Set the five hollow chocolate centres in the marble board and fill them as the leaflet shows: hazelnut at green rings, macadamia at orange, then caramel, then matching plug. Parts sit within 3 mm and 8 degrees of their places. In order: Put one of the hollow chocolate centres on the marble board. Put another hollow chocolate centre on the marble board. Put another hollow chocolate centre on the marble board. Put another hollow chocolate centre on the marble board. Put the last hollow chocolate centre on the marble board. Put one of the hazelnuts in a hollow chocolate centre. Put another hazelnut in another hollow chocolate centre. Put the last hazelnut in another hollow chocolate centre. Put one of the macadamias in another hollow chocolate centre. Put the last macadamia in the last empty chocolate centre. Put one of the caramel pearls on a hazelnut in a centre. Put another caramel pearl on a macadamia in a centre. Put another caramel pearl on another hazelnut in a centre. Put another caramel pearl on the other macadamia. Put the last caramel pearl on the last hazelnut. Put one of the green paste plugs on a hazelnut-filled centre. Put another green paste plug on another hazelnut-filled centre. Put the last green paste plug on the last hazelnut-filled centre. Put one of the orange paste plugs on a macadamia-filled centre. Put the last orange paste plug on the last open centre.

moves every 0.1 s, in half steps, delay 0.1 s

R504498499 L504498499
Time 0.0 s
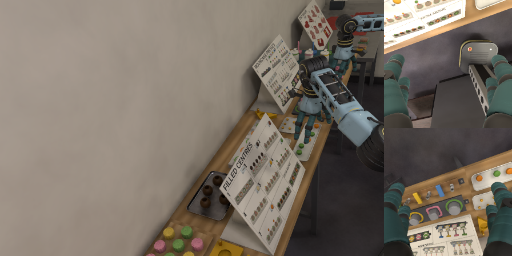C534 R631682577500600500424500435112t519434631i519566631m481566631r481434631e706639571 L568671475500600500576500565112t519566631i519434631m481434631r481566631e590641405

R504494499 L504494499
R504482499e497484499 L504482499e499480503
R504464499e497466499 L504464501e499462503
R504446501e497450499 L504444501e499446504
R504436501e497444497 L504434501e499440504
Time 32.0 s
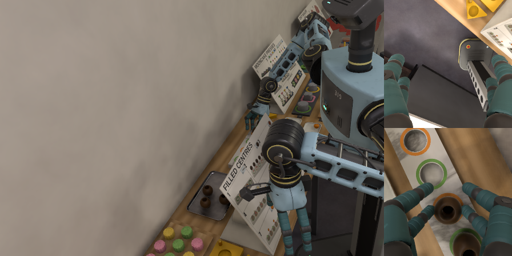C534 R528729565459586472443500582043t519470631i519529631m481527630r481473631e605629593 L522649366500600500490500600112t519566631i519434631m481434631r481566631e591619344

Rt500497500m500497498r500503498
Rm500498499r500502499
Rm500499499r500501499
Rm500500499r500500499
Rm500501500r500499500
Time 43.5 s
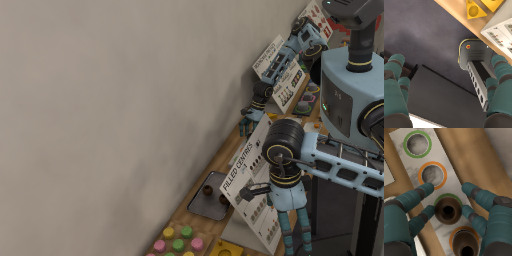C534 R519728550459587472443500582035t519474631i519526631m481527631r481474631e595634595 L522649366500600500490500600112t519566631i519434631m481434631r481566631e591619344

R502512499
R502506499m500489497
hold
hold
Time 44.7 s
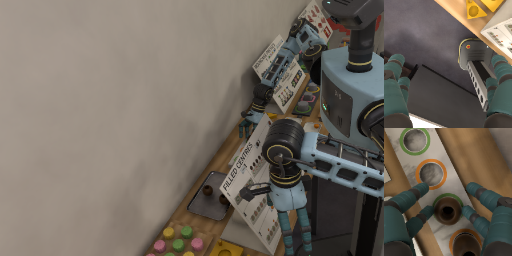C534 R519730550459587472443500582049t519467631i519532631m481528630r481471630e594634596 L522649366500600500490500600112t519566631i519434631m481434631r481566631e591619344

Rm500504501r500496501
Rm500504501
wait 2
R501480497r500499500
R495462491
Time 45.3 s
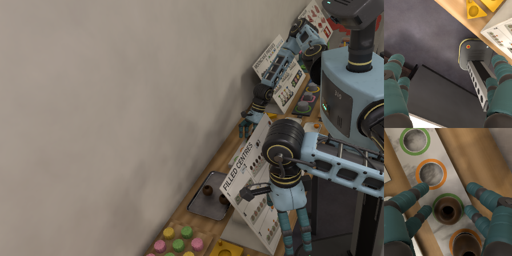C534 R519729550459587472443500582049t519467631i519532631m481533631r481468631e594634596 L522649366500600500490500600112t519566631i519434631m481434631r481566631e591619344

R480452471
R459454448500502500500
R442464422500504500500
R429476408500506500500
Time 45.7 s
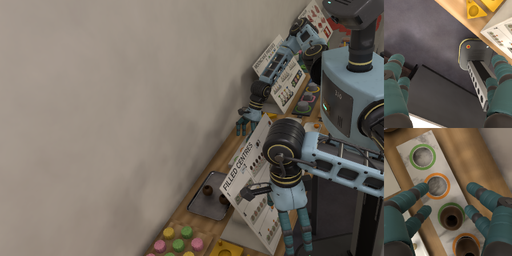C534 R514722543459587472444500583049t519467631i519532631m481533631r481467631e591635596 L522649366500600500490500600112t519566631i519434631m481434631r481566631e591619344

R423486402498508501500
R422492400498508501500
R422496400499510503500
R421496398501510502500
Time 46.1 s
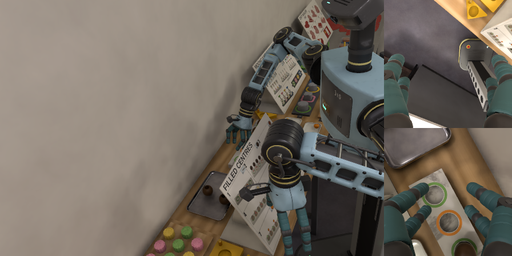C534 R501720527458587474448501585049t519467631i519533631m481533631r481467631e571642594 L522649366500600500490500600112t519566631i519434631m481434631r481566631e591619344

R423498397501510502500e371530444
R421498398501508502500e377524434
R421498398501508502500e385518427
R421498398501508502500
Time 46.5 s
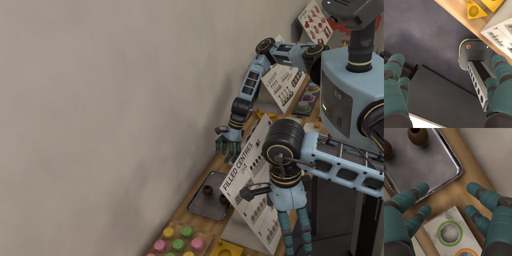C534 R487720510457587476452500588049t519467631i519533631m481533631r481467631e550646584 L522649366500600500490500600112t519566631i519434631m481434631r481566631e591619344

R423498397499508503500
R424498399499508503500
R425500403499508503500
R430502410
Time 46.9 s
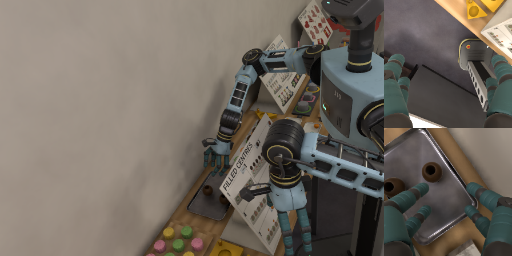C534 R474720494455587478457500590049t519467631i519533631m481533631r481467631e535650569 L522649366500600500490500600112t519566631i519434631m481434631r481566631e591619344

R443506424500504500500
R458510444
R477508468
R489504487499500503500
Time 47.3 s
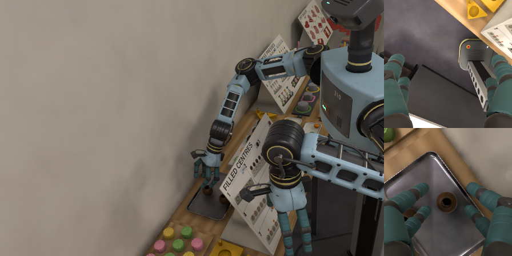C534 R465722483455587479458500591049t519467631i519533631m481533631r481467631e528652557 L522649366500600500490500600112t519566631i519434631m481434631r481566631e591619344

hold
hold
hold
hold
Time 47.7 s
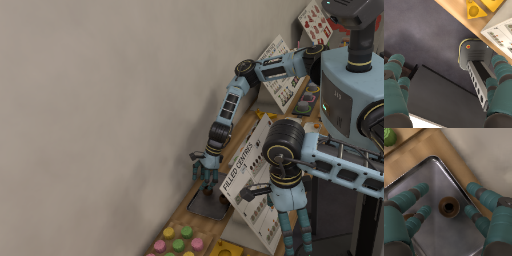C534 R465722482454587479458500591049t519467631i519533631m481533631r481467631e528652557 L522649366500600500490500600112t519566631i519434631m481434631r481566631e591619344

hold
hold
R501500504
R502500506
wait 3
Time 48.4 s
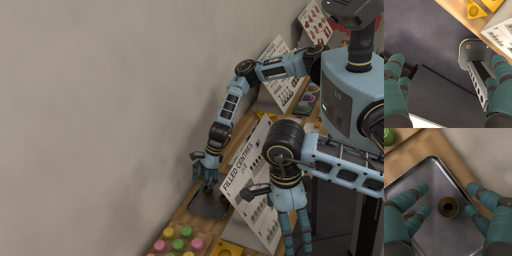C534 R465722483454586479458500591049t519467631i519533631m481533631r481467631e528652557 L522649366500600500490500600112t519566631i519434631m481434631r481566631e591619344

R503510501500506500500
R503522503500512500500
R501532504500516500500
R501536504500514500500
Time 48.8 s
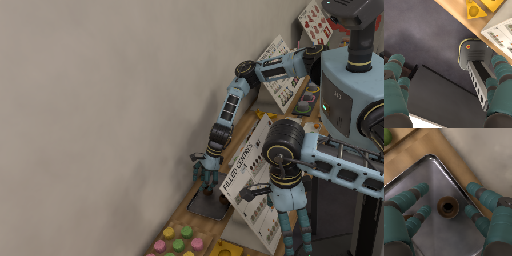C534 R465725483454587481463500593049t519467631i519533631m481533631r481467631e528654556 L522649366500600500490500600112t519566631i519434631m481434631r481566631e591619344

R503534501
R503530501
R503524501
R503520501
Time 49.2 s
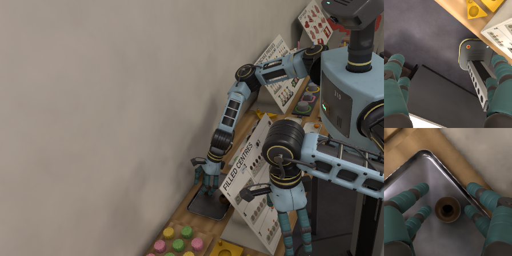C534 R465730483453587483466500594049t519467631i519533631m481533631r481467631e528657554 L522649366500600500490500600112t519566631i519434631m481434631r481566631e591619344

hold
hold
hold
hold
Rt500505500i500495500m500495500r500505500
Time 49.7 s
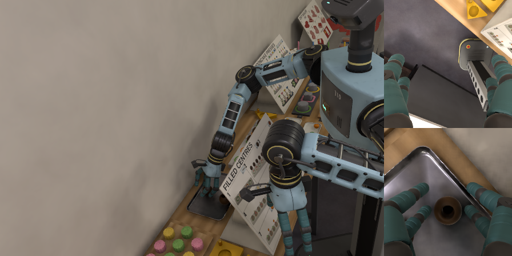C534 R465732483453587483466500594049t519467631i519532631m481533631r481467631e528657554 L522649366500600500490500600112t519566631i519434631m481434631r481566631e591619344

hold
Rt500505500i500495500m500495500r500505500
Rt500501500i500498500m500498500r500502500
Rt500504499i500494499m500494499r500506499
Ri500495499m500495499
Rt500504499i500495499m500494499r500506499
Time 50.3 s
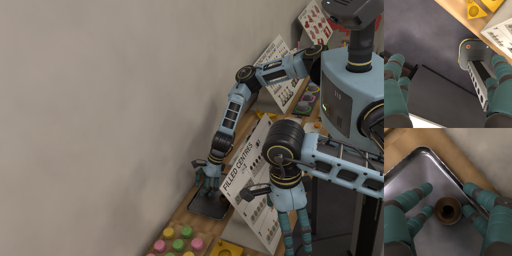C534 R465732483453587483466500594036t519474631i519526631m481528631r481472631e528657554 L522649366500600500490500600112t519566631i519434631m481434631r481566631e591619344

hold
Rt500499501i500502501m500498500r500502500
Rr500503500
hold
Rm500497500
R503496501r500504499
R503482501m500496500
R504462505r500505499
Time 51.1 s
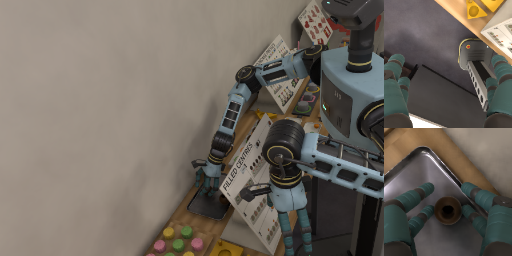C534 R465732483453587483466500594035t519474631i519525631m481528631r481472631e528657554 L522649366500600500490500600112t519566631i519434631m481434631r481566631e591619344

R515440518
R531430536500498500500m500495499r500505499e512458549
R552440561500494500500
R569458580500490500500m500494499
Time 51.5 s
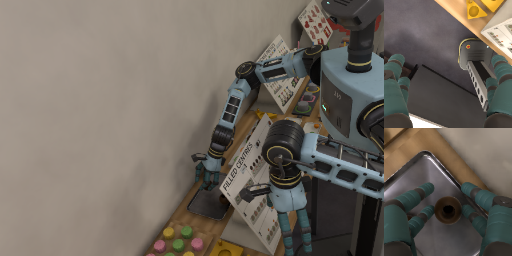C534 R467723486453586483466500594035t519474631i519525631m481528632r481473631e530651561 L522649366500600500490500600112t519566631i519434631m481434631r481566631e591619344

R579476592500488500500r500506499
R584488598499486498500m500494499
R586496598501484497500
R586498600501484497500m500493499
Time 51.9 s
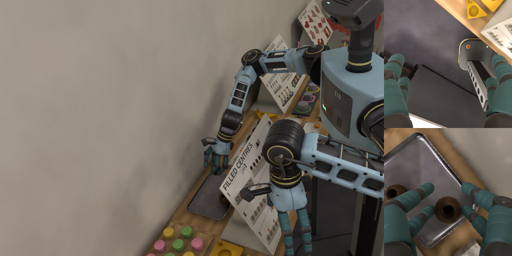C534 R480718500454586479459500591035t519474631i519525631m481527632r481473631e543647578 L522649366500600500490500600112t519566631i519434631m481434631r481566631e591619344

R588500597501484497500r500507499
R588500599499484498500m500493498
R588502599499484498500
R586504598499486498500m500493498
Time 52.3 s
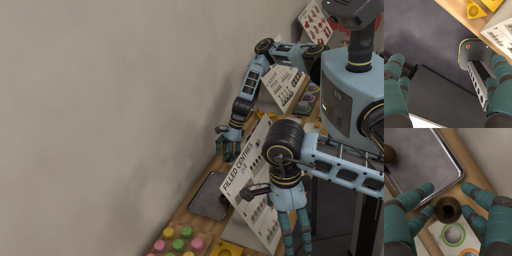C534 R494718516456586475451500587035t519474631i519525631m481527632r481473631e562643590 L522649366500600500490500600112t519566631i519434631m481434631r481566631e591619344

R584506594500488500500m500493498r500508498
R577508586500490500500
R563516569500492500500
R547524552m500492498r500509498
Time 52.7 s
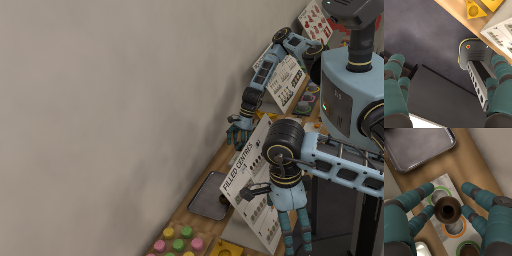C534 R507719531458586472445500584035t519474631i519525631m481527631r481473631e581639596 L522649366500600500490500600112t519566631i519434631m481434631r481566631e591619344

R527522531
hold
hold
Rm500491498
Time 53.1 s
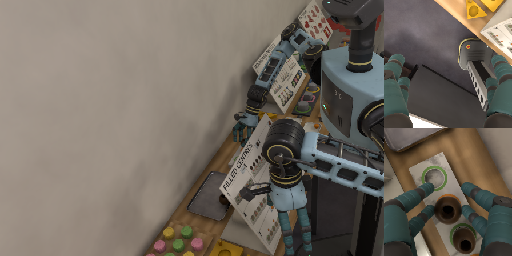C534 R511722536458586472444500583035t519474631i519525631m481527631r481473631e585638596 L522649366500600500490500600112t519566631i519434631m481434631r481566631e591619344

Rr500509498
hold
Rr500510498
hold
R501498497r500510497
Rm500490498
Rr500510497
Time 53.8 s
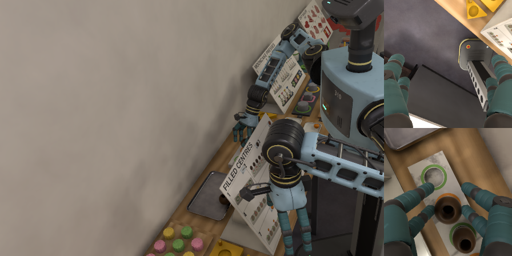C534 R511722536458586472444500583035t519474631i519525631m481527631r481473631e585638596 L522649366500600500490500600112t519566631i519434631m481434631r481566631e591619344

hold
hold
R503512501502498499500m500489498r500510498
R503524501
R503532501r500511498
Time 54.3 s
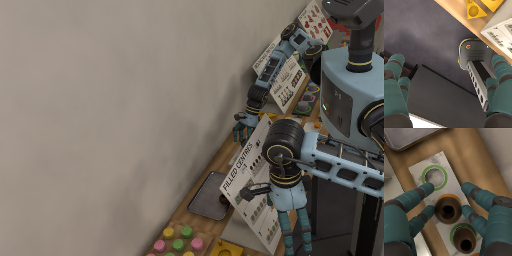C534 R511723536459587472444500583035t519474631i519525631m481527631r481474631e584638596 L522649366500600500490500600112t519566631i519434631m481434631r481566631e591619344

R502532499500498500500
R501526502
R502520499
R503512501m500489498
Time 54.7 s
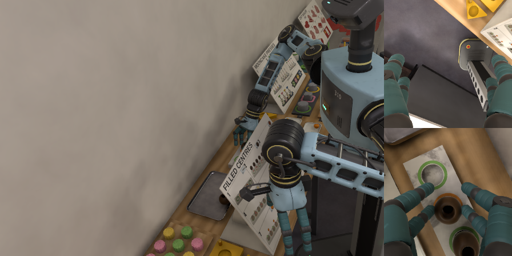C534 R511728536459587472443500582035t519474631i519525631m481527631r481473631e581639595 L522649366500600500490500600112t519566631i519434631m481434631r481566631e591619344

Rm500488497
Rr500512497
hold
R502500499
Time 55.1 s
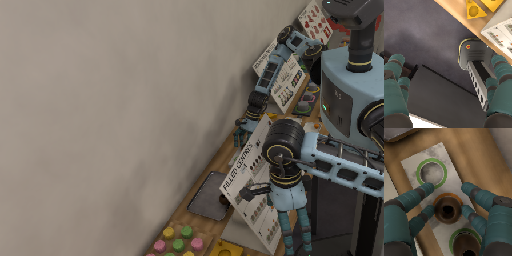C534 R511729536459587472443500582035t519474631i519525631m481526631r481473631e581640595 L522649366500600500490500600112t519566631i519434631m481434631r481566631e591619344

hold
hold
Rt500493500i500508500m500496498r500504498
Rm500497498r500503498
Rm500498498r500502498
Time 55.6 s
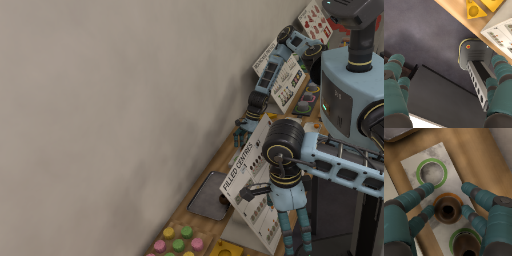C534 R511729536459587472443500582041t519471631i519528631m481527631r481473631e581640595 L522649366500600500490500600112t519566631i519434631m481434631r481566631e591619344

Rt500497500m500499499r500501499
Rm500500499r500500499
Rm500501500
Rm500501500r500499500
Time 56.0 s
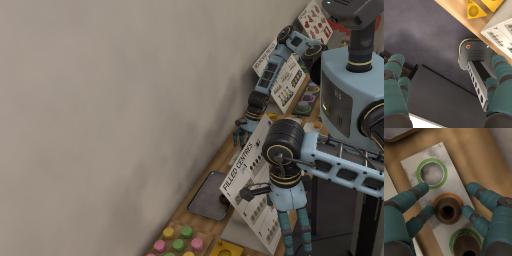C534 R511730536459587472443500582050t519467631i519533631m481528630r481472630e581640595 L522649366500600500490500600112t519566631i519434631m481434631r481566631e591619344

Rm500502501r500498501
Rm500504501r500496501
Rr500496501
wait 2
R501482497m500501500
R497464491
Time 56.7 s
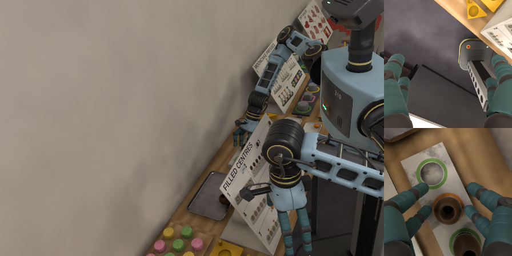C534 R511729536459587472443500582050t519467631i519533631m481532631r481468631e581639595 L522649366500600500490500600112t519566631i519434631m481434631r481566631e591619344

R487452467500496500500
R476454441500490500500
R466464412500482500500
R456476394500476500500
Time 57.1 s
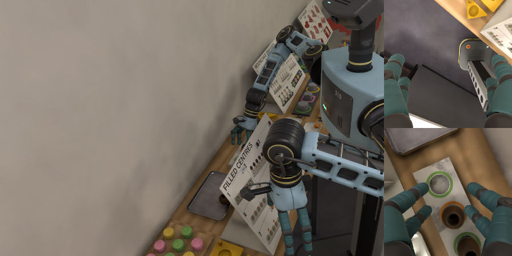C534 R508722528461587470439500579050t519467631i519533631m481533631r481468631e576640595 L522649366500600500490500600112t519566631i519434631m481434631r481566631e591619344

R454486387500470500500e390524467
R454494382498466501500e384520455
R454496382498464501500
R456498382498464501500
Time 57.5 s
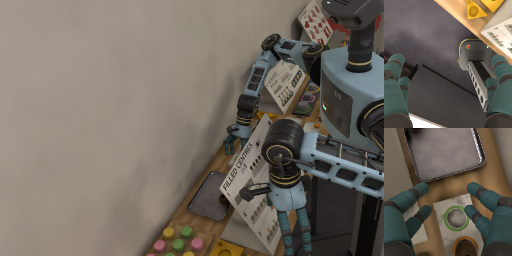C534 R500721509467587463426500567050t519467631i519533631m481533631r481468631e558644588 L522649366500600500490500600112t519566631i519434631m481434631r481566631e591619344

R454496382501464502500
R454498382499464503500
R454498382499464503500
R454498382498466501500
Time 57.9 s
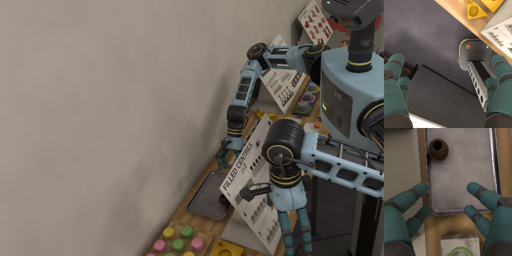C534 R492721489475587457414500550050t519467631i519533631m481533631r481468631e541647576 L522649366500600500490500600112t519566631i519434631m481434631r481566631e591619344

R455498386498472501500
R459502396498476501500e437512407
R465506415499484503500e452510419
R474508435499490503500
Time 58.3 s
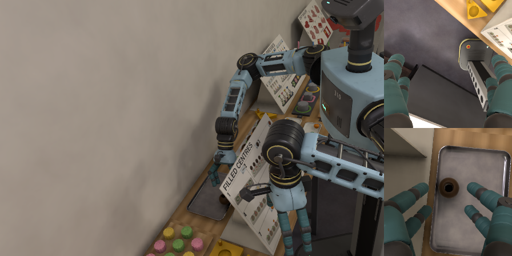C534 R485721471482587454407501537050t519467631i519533631m481533631r481468631e530649561 L522649366500600500490500600112t519566631i519434631m481434631r481566631e591619344

R485508463
R492504484
hold
hold
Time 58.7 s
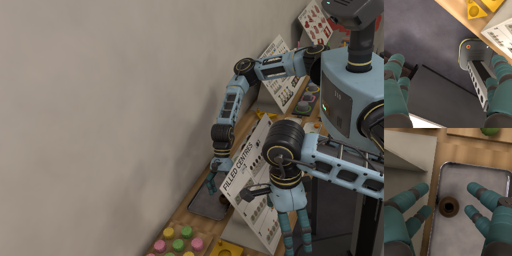C534 R483722466483587453406500535050t519467631i519533631m481533631r481468631e527650556 L522649366500600500490500600112t519566631i519434631m481434631r481566631e591619344

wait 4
R501500504
hold
hold
R503498503
hold
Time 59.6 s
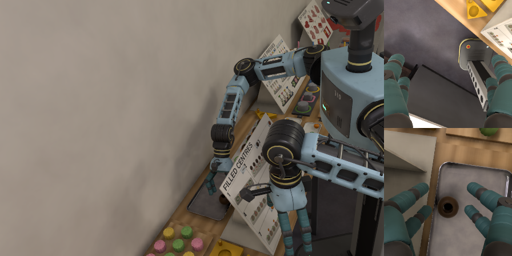C534 R483722466482587453406500535050t519467631i519533631m481533631r481468631e527650556 L522649366500600500490500600112t519566631i519434631m481434631r481566631e591619344

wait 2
R503510501
R503522501
R503534501
R503536503
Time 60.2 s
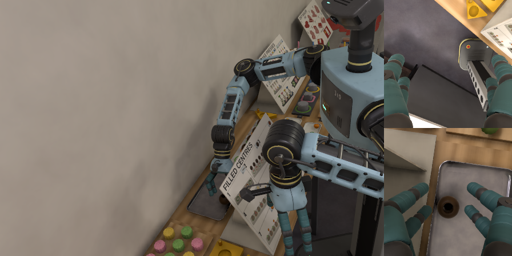C534 R483725466483587453406500535050t519467631i519533631m481533631r481468631e527651555 L522649366500600500490500600112t519566631i519434631m481434631r481566631e591619344

R503534503
R503530503
R503526501
R503520501
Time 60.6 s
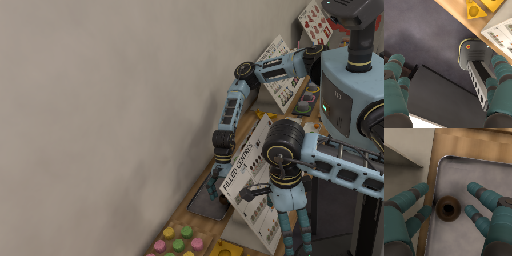C534 R483730466483587453406500535050t519467631i519533631m481533631r481468631e527654554 L522649366500600500490500600112t519566631i519434631m481434631r481566631e591619344

hold
hold
hold
hold
Rt500505500i500495500m500495500r500505500
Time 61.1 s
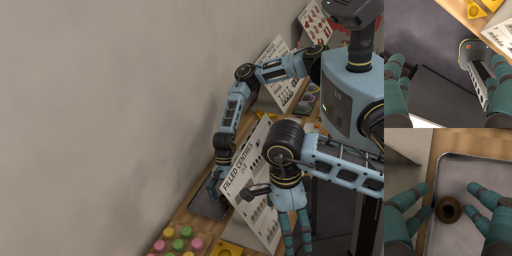C534 R483732466482587453406500535050t519467631i519533631m481533631r481468631e528655554 L522649366500600500490500600112t519566631i519434631m481434631r481566631e591619344

hold
Rt500505500i500495500m500495500
Rt500502500i500498500m500499500r500502500
Rt500504499i500494499m500495499r500505499
Rm500495499r500505499
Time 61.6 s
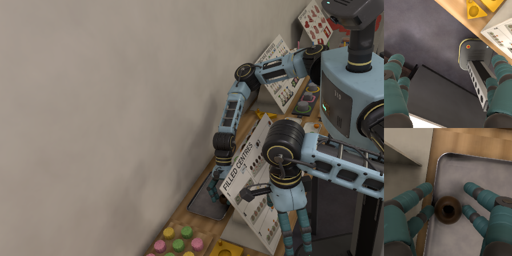C534 R483732466482587453406500535040t519472631i519528631m481529631r481472631e528655554 L522649366500600500490500600112t519566631i519434631m481434631r481566631e591619344

Rt500504499i500495499m500494499r500506499
Ri500497499
Rt500499500i500502500m500498500r500502500
Rt500498501i500502501
hold
Rm500497500
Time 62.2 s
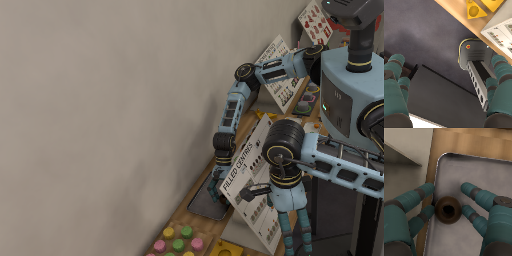C534 R483732466482587453406500535035t519474631i519526631m481528631r481472631e528655554 L522649366500600500490500600112t519566631i519434631m481434631r481566631e591619344

Rm500496500r500503500
R501490502
R503472501m500496500r500504500
R506452511500502500500m500496500
R512434530500506500500m500495500
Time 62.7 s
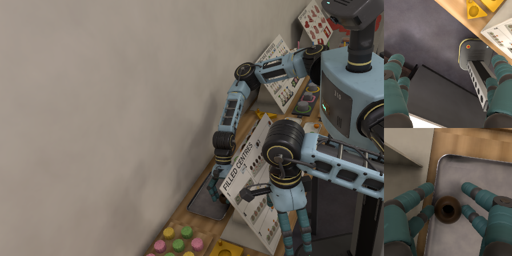C534 R483729467482587453406500535036t519474631i519526631m481527632r481472632e528653555 L522649366500600500490500600112t519566631i519434631m481434631r481566631e591619344

R521434556500514500500r500505500
R532446584500522500500m500495499r500505499
R539464605500532500500
R545480616500538500500r500506499
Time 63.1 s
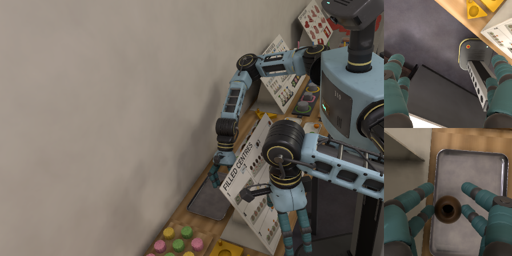C534 R487719478477587455411499545036t519474631i519526631m481527632r481473632e534648567 L522649366500600500490500600112t519566631i519434631m481434631r481566631e591619344

R546490618499542498500
R546496618499544498500m500494499r500506499
R544500618499544498500m500494498r500506498
R546502618500542500500
